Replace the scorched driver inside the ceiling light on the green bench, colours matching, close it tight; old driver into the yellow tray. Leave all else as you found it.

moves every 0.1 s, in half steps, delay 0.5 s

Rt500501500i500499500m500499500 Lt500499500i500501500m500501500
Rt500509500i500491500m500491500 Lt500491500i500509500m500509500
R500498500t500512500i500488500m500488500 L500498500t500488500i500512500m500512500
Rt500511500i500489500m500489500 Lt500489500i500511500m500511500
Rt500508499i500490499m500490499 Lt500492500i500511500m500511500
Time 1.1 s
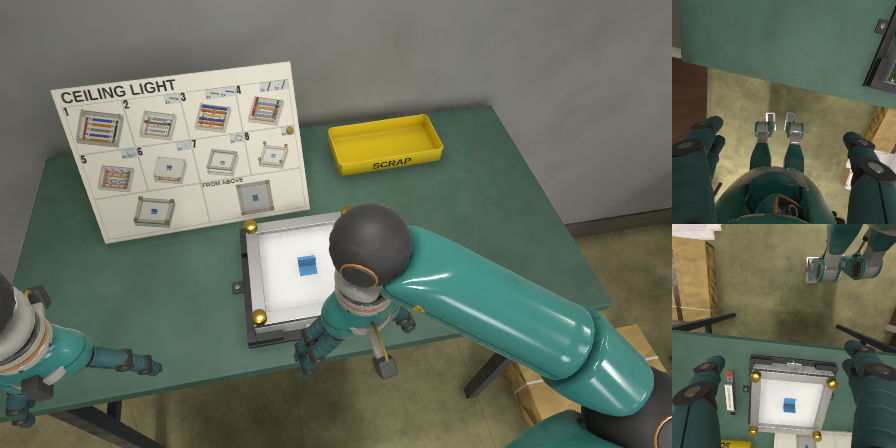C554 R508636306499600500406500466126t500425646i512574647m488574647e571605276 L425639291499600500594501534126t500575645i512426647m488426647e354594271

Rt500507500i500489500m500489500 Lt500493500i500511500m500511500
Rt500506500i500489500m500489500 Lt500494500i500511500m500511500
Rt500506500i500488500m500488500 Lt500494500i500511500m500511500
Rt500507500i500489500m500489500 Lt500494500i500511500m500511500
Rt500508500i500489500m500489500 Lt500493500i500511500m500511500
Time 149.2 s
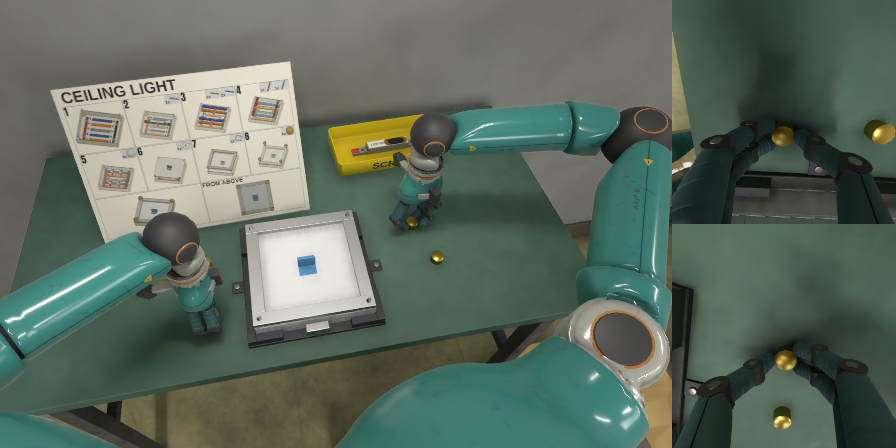C554 R541678386500600500586500551018t500482646i512517648m488517647e614610374 L447678334499600500480500598018t500519646i512483648m488484647e404606274

Li500513495m500512495
Lt500485494
hold
hold
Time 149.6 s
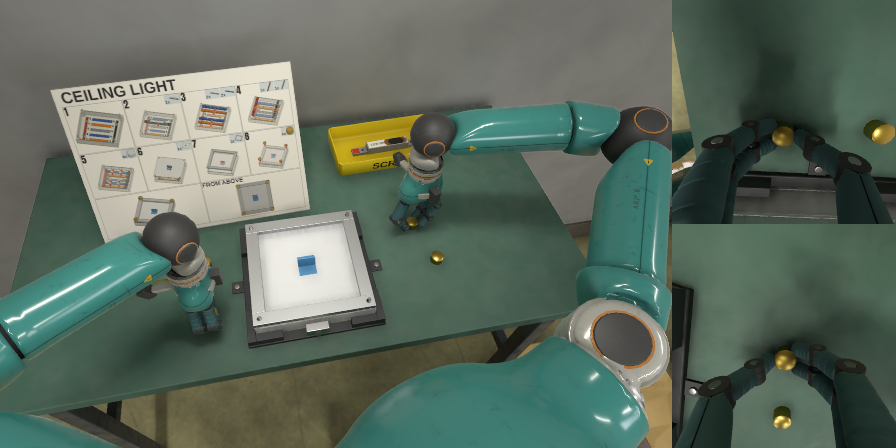C554 R541678386500600500586500551016t500483646i512516647m488515646e614610374 L447678334499600500480500598016t500518645i512484647m488485647e404606274

R500480500500476500500 L500486500500488500500
R500460500500448500500 L500470500500474500500e504482495
R500440500500424500500 L500450500501458498500e507474492
R500428500498408499500e500478494 L500436500499444497500
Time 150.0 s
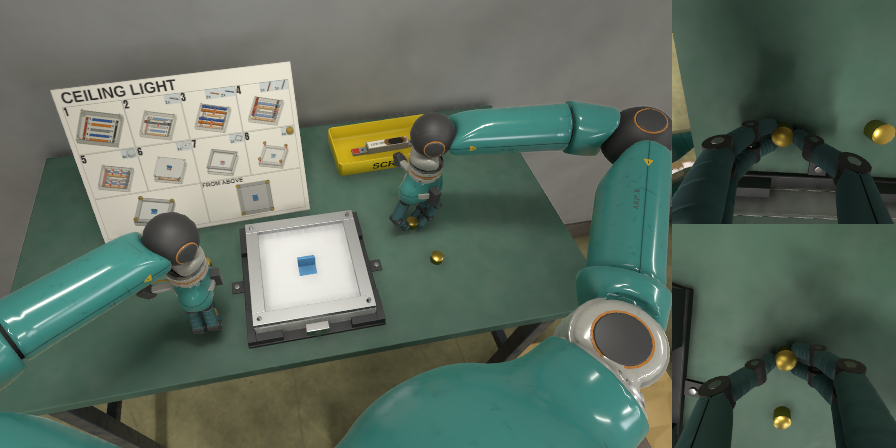C554 R541678386500600500586500551015t500484645i512516647m488515646e614610374 L447678334499600500480500598015t500517645i512484647m488485646e404606274

R494424500498398499500e493476495 L503426499498434499500
R485430499500396500500e485478499 L508424497500428500500
R471444498500398500500e470484506 L522436493500426500500
R455458496498398499500 L536450490501422498500
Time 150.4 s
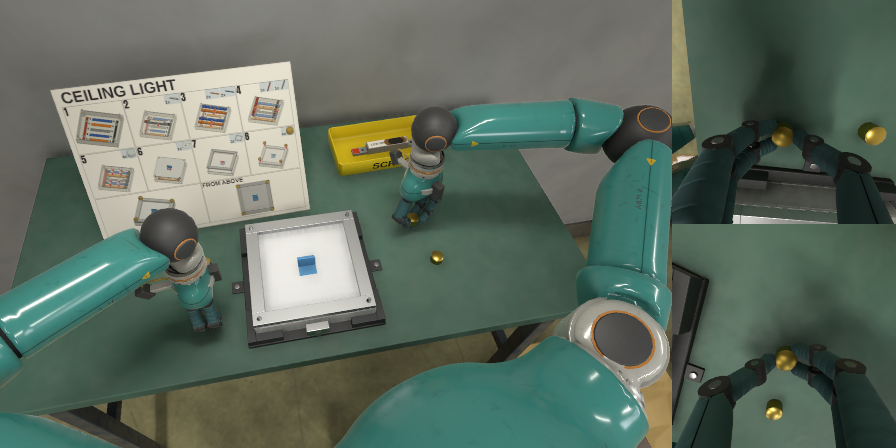C554 R541672386500600500570500572015t500484645i512516647m488515646e614608374 L447674334499600500467500594015t500517645i512484647m488486646e404603273

R431476495498398499500 L551470485499422497500
R413490493498398499500 L563484481498424499500
R403498491500400500500e406504518 L567494481498426499500
R405500492500404500500e407500509 L565498482501432498500
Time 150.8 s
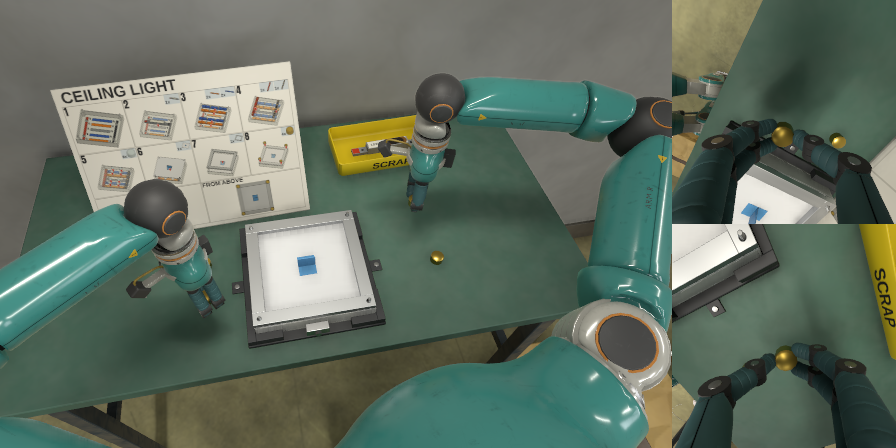C554 R540658386500600500511500599015t500484645i512516647m488515646e613604373 L448660334500600500430500572015t500517645i512484647m488486646e406599272

R424500492500422500500 L551500483501448498500
R446500495500444500500 L537500488498464499500
R473500498502470501500 L519500494498482499500
R492500499 L507500498501494498500
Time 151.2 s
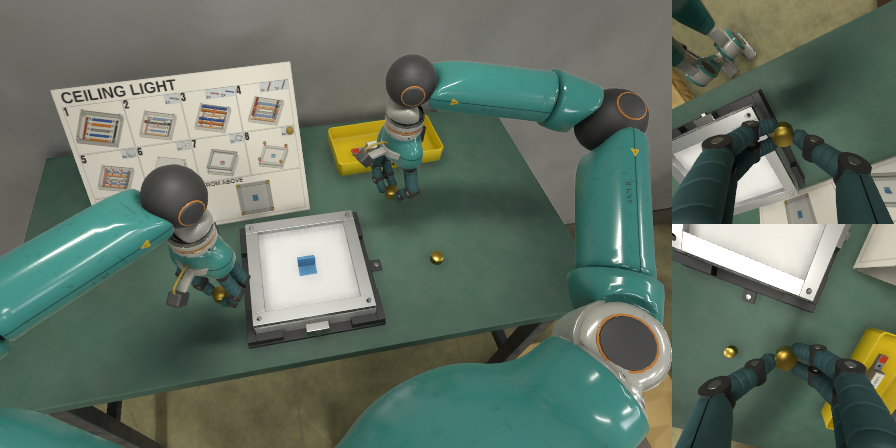C554 R526652385500600499438500579015t500484645i512516647m488515646e599604377 L458652331500600500402500521015t500517645i512484647m488486646e409593274

hold
hold
R502518501499500502500 L497518501
R502536501499498502500 L497538501500498500500e500506506
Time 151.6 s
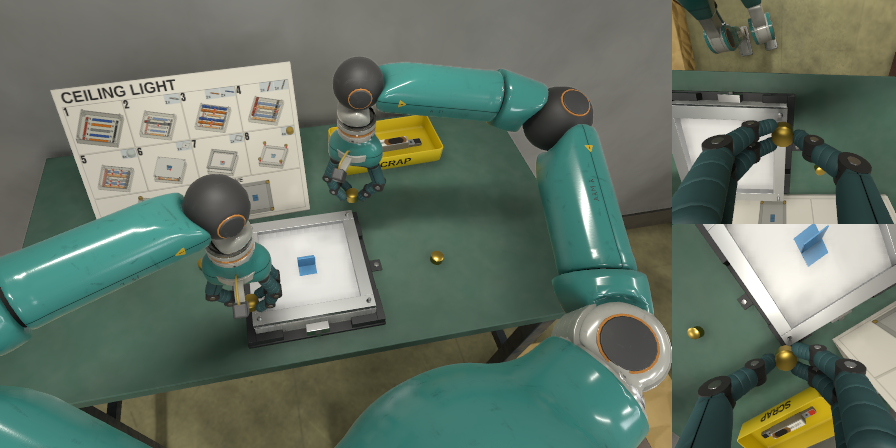C554 R509652383500600499405501532015t500484645i512516647m488515646e582605378 L469652327499600500402499482015t500517645i512484647m488486646e412589279

R502546501500498500500 L498546499500496500500
R500542500500498500500 L500542500
R500534500 L500534500
R500520500 L500522500
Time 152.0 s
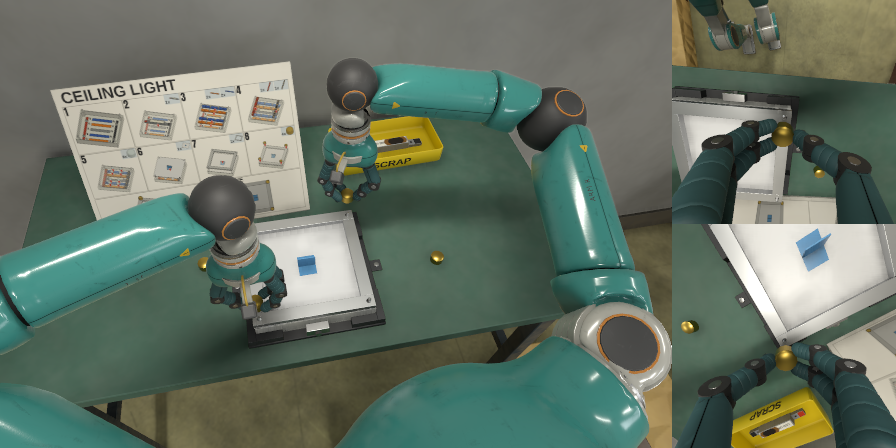C554 R508652383500600500404500528015t500484645i512516647m488515646e581605378 L470652327500600500402500479015t500517645i512484647m488486646e413589279

R500514500 L500514500
R501510498 L500510500
R500506500i500485494 L500506500
hold
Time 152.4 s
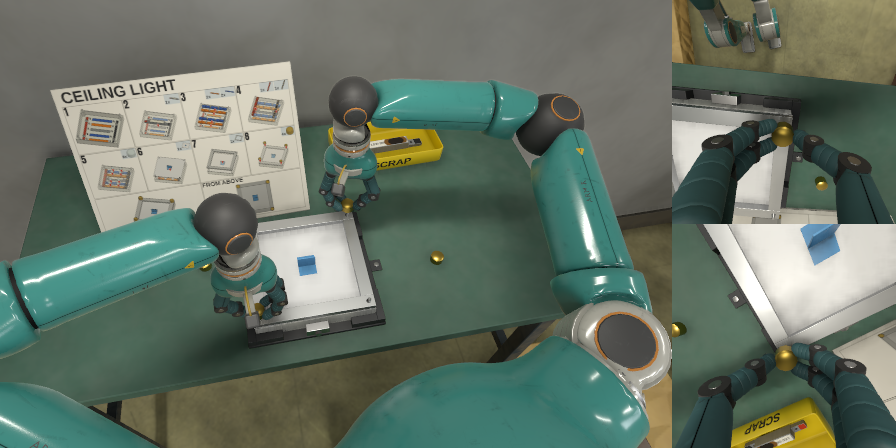C554 R508661383500600500404500526015t500484645i512516647m488515646e582610380 L470662327500600500403500477015t500517645i512484647m488486646e412592281

Rt500514494i500488495m500491497
Rt500515494
Rt500516493i500487494m500489496
R499500497500504500500t500517493i500487495 L498500499499502502500
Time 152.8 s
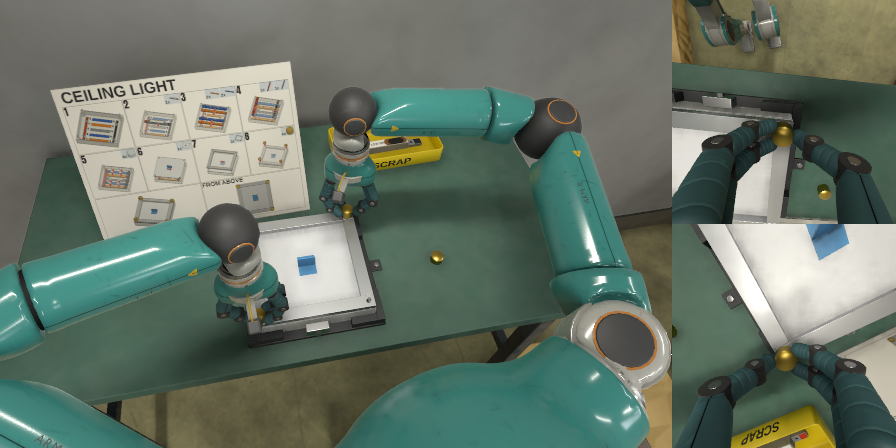C554 R508664383500600500404499526015t500484645i512516647m488515646e582611380 L470665327500600500403500477015t500517645i512485647m488486646e412592281

R499500497500508500500 L498500499499508502500
R499500497500512500500 L498500499500514500500
R499500497501522498500 L498500499500522500500
R499500497500556500500 L500502500500556500500
R499500497500592500500e499486497 L500502500500590500500e499508504
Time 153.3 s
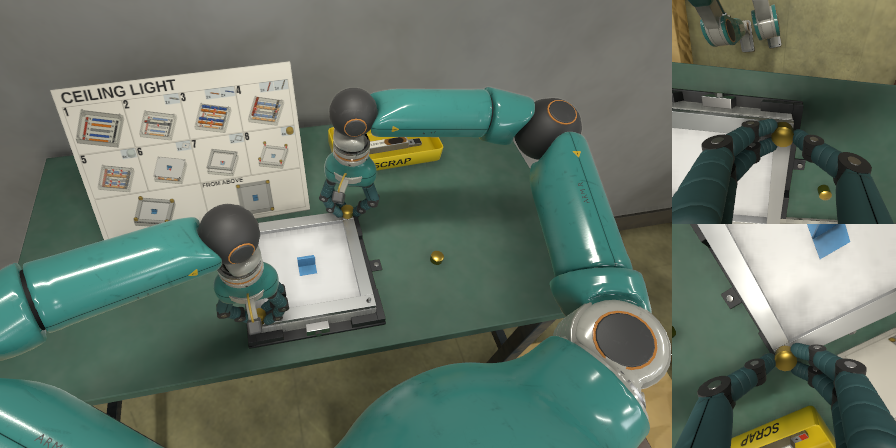C554 R508664383499600500404499527015t500483645i512515646m488515646e582611380 L470665327500600500403500477015t500517645i512485647m488486646e411593281

R497500497500608500500 L500500500500606500500
R497500497500610500500 L500500500501610503500
R496500499502610501500 L500502500501612503500e497510503
R498500499502610501500e500484496 L500502500500610500500
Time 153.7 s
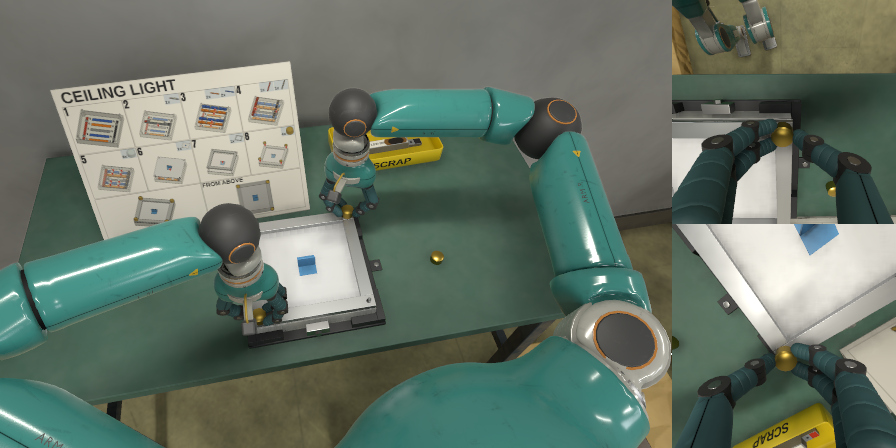C554 R508664383500600500409500541015t500483645i512515646m488515646e582611380 L470665327500600500400500493015t500517645i512485647m488485646e411593282

R498500499502610501500 L500500500500610500500
R497500501500610500500 L500502500502610501500
R497500501500610500500 L500502500501610503500
R497500501502610501500e500484496 L500500500499610502500e499506504
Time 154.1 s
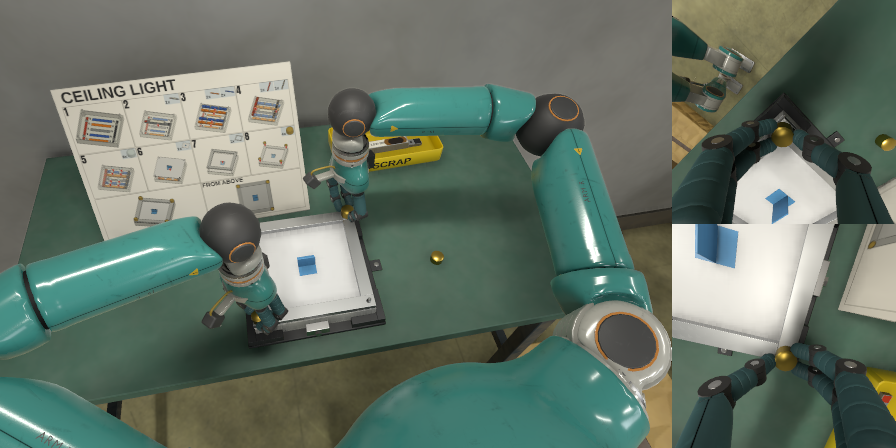C554 R508664383500600500465500594014t500483645i512515646m488515646e582609380 L470665327500600500425500566015t500517645i512485646m488486646e411596283

R497500501502610501500 L500500500500610500500
R499500502502610501500 L501502498502610501500
R499500502502612501500 L501502498502610501500
R501500503502610501500e500482494 L501502498500610500500e497512503
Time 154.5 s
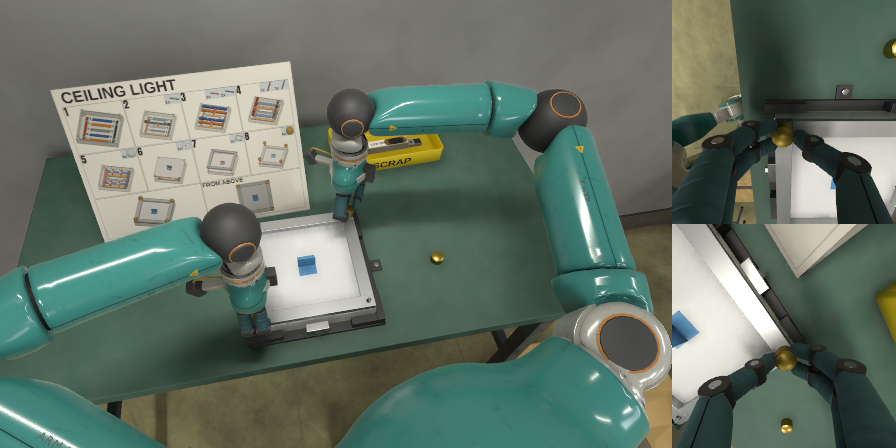C554 R507664383500600500545500589014t500484645i512515646m488515646e581606379 L470665327500600500498500600015t500517645i512485646m488486646e410598283

R501500503502610501500 L501502498499610502500
R501500503500610500500 L499500497499608502500e496508500
R501500503500610500500 L499502497500610500500
R502500501502610501500 L499502497500610500500
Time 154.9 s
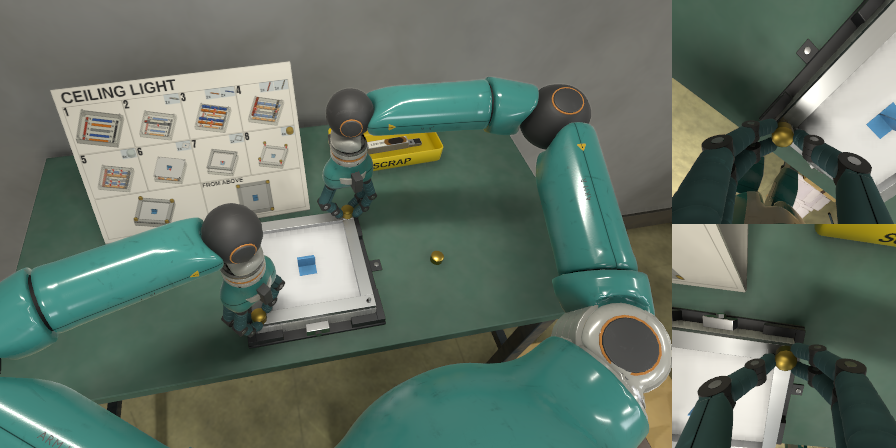C554 R507664383500600500596500527014t500484645i512515646m488515646e581604378 L471665327500600500572500569015t500517645i512485646m488486646e409601284

R504500501502610501500e501480492 L499500497500610500500e497510501
R504500501500610500500 L499502497500610500500
R504500500500610500500 L499502497500610500500
R504500500502610501500 L499502497500610500500e496508499
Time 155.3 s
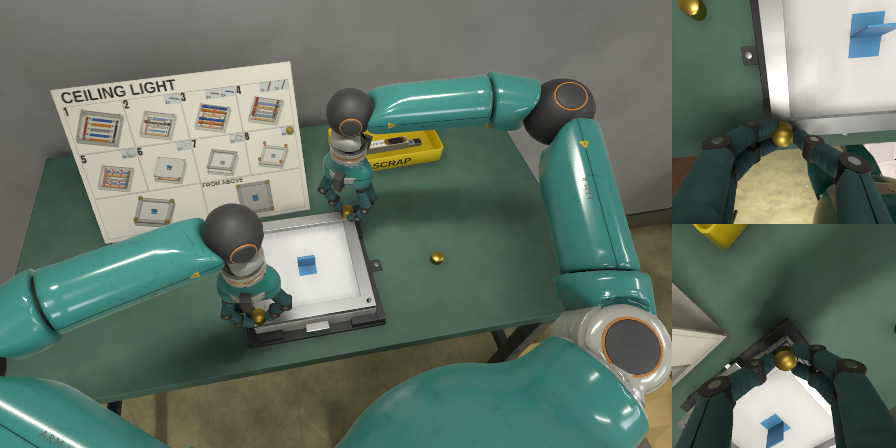C554 R507664383500600500579500439015t500484645i512515646m488515646e581600377 L471665327500600500599500484015t500517645i512485646m488486646e408604285

R504500500502610501500 L499502497499610502500
R503500499500610500500e493480491 L499500497501610503500
R503500499500610500500 L498502499500610500500
R503500497501604498500 L498502499500604500500
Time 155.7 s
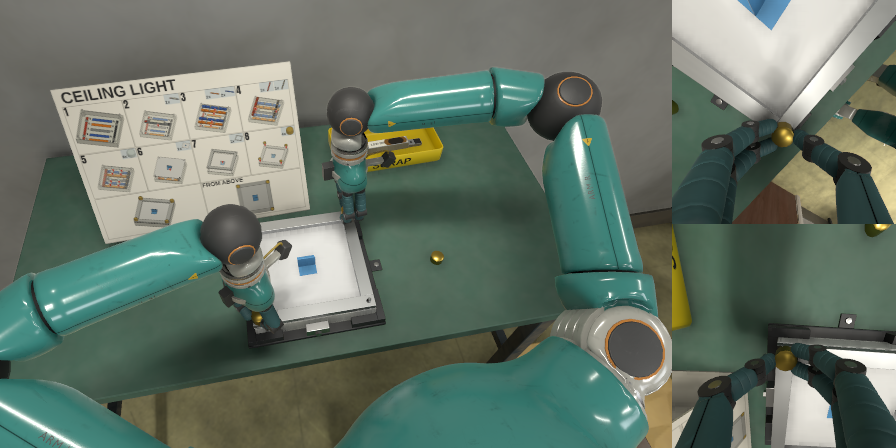C554 R507664384499600500508500400015t500484645i512515646m488515646e581596375 L470665327500600500555500416015t500517645i512485646m488486646e408607286

R503500497501574498500 L499500497500576500500e500504500
R503500499500546500500t500513495i500490496m500492497 L499502497499546502500t500488496i500510497m500509497
R503500499500528500500t500504499i500496499m500497499 L499502497499526502500t500496499i500504499m500503499
R503500499500518500500t500499500i500501500m500501500 L501500498500518500500t500501500i500499500m500499500
